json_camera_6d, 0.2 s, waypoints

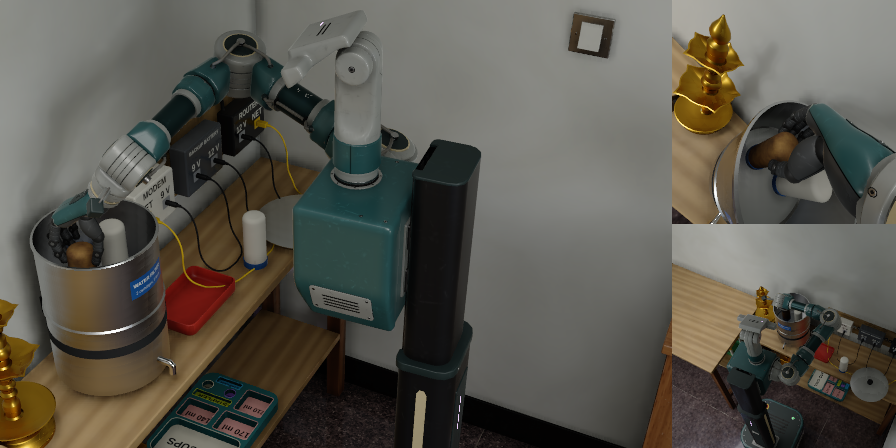R -451 56 1766, -1 82 57, -98 -12 15, 42, tips 16 18 125, 22 74 126, 4 76 126, -13 69 122, -28 71 110. Base. Camera 1331, 1 -83 -56
{"arm": {"position": [-0.451, 0.056, 1.766], "rotation": [-0.193, 0.554, -0.809, -0.981, -0.117, 0.155], "gripper": 0.042, "thumb": [0.016, 0.018, 0.125], "index": [0.022, 0.074, 0.126], "middle": [0.004, 0.076, 0.126], "ring": [-0.013, 0.069, 0.122], "little": [-0.028, 0.071, 0.110]}, "base": [0.000, 0.000, 0.000]}

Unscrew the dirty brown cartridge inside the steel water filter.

{"arm": {"position": [-0.450, 0.053, 1.767], "rotation": [0.239, 0.547, -0.802, -0.971, 0.123, -0.206], "gripper": 0.028, "thumb": [0.014, 0.029, 0.123], "index": [0.021, 0.067, 0.125], "middle": [0.005, 0.071, 0.125], "ring": [-0.013, 0.069, 0.122], "little": [-0.028, 0.071, 0.110]}, "base": [0.000, 0.000, 0.000]}
